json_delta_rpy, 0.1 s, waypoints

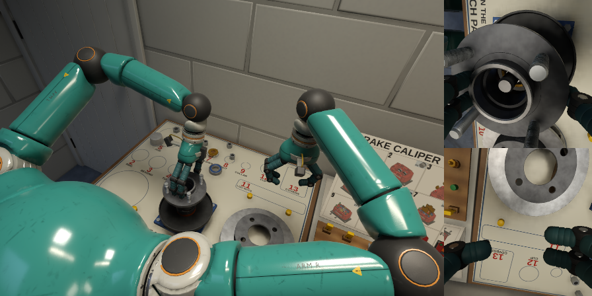R 418 -339 215, -1 0 -100, -26 97 0, 47, tips 0 -33 129, 12 31 130, -12 31 130. L 342 -74 148, -25 1 -97, 97 0 -25, 86, tips 0 53 145, 12 -51 147, -12 -50 147. Base. Camera -42 -337 710, 68 29 -67, 43 -90 5

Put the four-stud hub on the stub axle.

{"right": {"position": {"x": -0.3, "y": 0.3, "z": -0.4}, "thumb": {"thumb_x": 0.0, "thumb_y": -0.1, "thumb_z": -0.1}, "index": {"index_x": 0.0, "index_y": -0.3, "index_z": -0.2}, "middle": {"middle_x": 0.0, "middle_y": -0.6, "middle_z": -0.4}}, "left": {"position": {"x": 0.4, "y": 0.4, "z": -5.6}, "rotation": {"roll": -0.1, "pitch": -0.2, "yaw": 0.5}, "grip": 0.57, "thumb": {"thumb_x": 0.0, "thumb_y": -51.3, "thumb_z": -12.8}, "index": {"index_x": 0.0, "index_y": 41.3, "index_z": -7.3}, "middle": {"middle_x": 0.0, "middle_y": 41.2, "middle_z": -7.4}}, "base": {"forward": 0.0, "left": -0.3, "turn_left": 0.0}}
